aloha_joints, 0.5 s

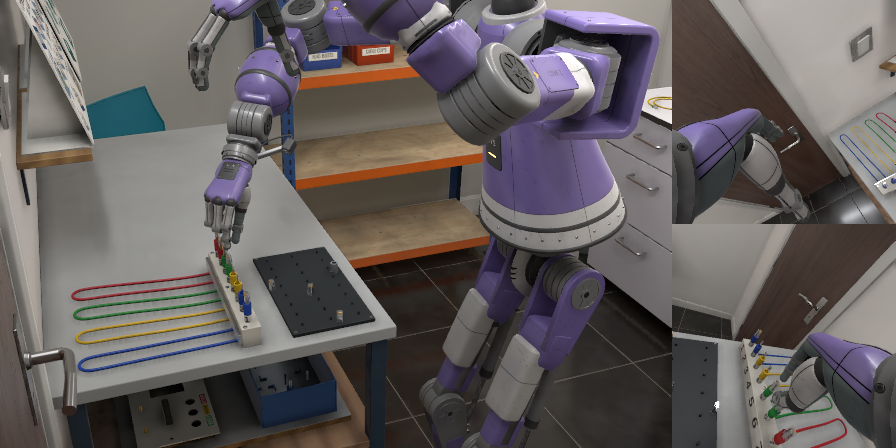R joints 98 48 -111 99 77 -19 6, 506 -96 108, 11 13 -98, 62 77 17, 8, tips 15 31 124, 15 64 126, 6 44 75, -10 40 66. L joints 110 37 -48 85 63 -108 35, 535 209 498, 0 0 -100, -100 0 0, 96, tips 15 12 123, 21 -106 124, 4 -106 125, -13 -107 122. Torso joints 516. Base. Camera 765 1156 773, -31 -84 -45, -94 35 -1
[1.916, 0.640, -0.843, 1.478, 1.098, -1.886, 0.608, 1.00, 0.015, 0.012, 0.123, 0.021, -0.106, 0.124, 0.004, -0.106, 0.125, -0.013, -0.107, 0.122, 1.713, 0.830, -1.946, 1.723, 1.349, -0.331, 0.111, 0.08, 0.015, 0.031, 0.124, 0.015, 0.064, 0.126, 0.006, 0.044, 0.075, -0.010, 0.040, 0.066, 0.516, 0.000, 0.000, 0.000]

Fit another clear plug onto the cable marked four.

[1.914, 0.640, -0.843, 1.478, 1.098, -1.885, 0.607, 1.00, 0.015, 0.012, 0.123, 0.021, -0.106, 0.124, 0.004, -0.106, 0.125, -0.013, -0.107, 0.122, 1.614, 0.854, -1.824, 1.837, 0.914, -0.495, 0.584, 0.08, 0.015, 0.031, 0.124, 0.015, 0.063, 0.125, 0.006, 0.043, 0.074, -0.010, 0.040, 0.065, 0.516, 0.000, 0.000, 0.000]
